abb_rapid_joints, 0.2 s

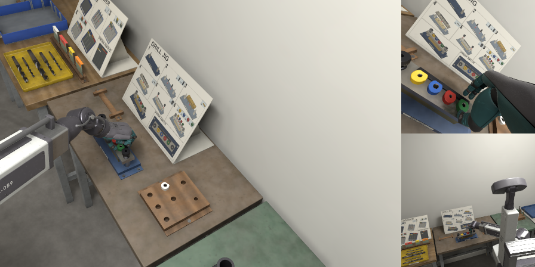R joints -39 76 54 -31 -45 51, 574 353 84, 7 0 -100, 99 8 7, 33, tips 15 21 122, 23 68 123, 5 70 123, -8 29 67, -17 32 58. Torso joints 704. Base. Camera 361 -523 1093, 36 59 -72, 89 -44 9
MoveAbsJ [-39.1,76.2,54.3,-31.5,-45.2,50.6], vmax, fine, tool0;
g_MoveTo 33.3;
Set_thumb [14.9,20.8,121.8];
Set_index [23.5,68.4,123.2];
Set_middle [5.5,69.7,122.8];
Set_ring [-7.7,28.8,66.9];
Set_little [-17.0,31.6,57.8];
Set_torso [704.0];
Set_base [0.0,0.0,0.0];

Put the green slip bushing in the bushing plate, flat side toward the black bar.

MoveAbsJ [-39.0,76.2,55.7,-31.4,-45.1,50.4], vmax, fine, tool0;
g_MoveTo 38.8;
Set_thumb [14.8,19.1,122.0];
Set_index [23.5,73.0,123.1];
Set_middle [6.5,72.8,122.8];
Set_ring [-8.4,29.7,70.8];
Set_little [-17.0,31.6,67.8];
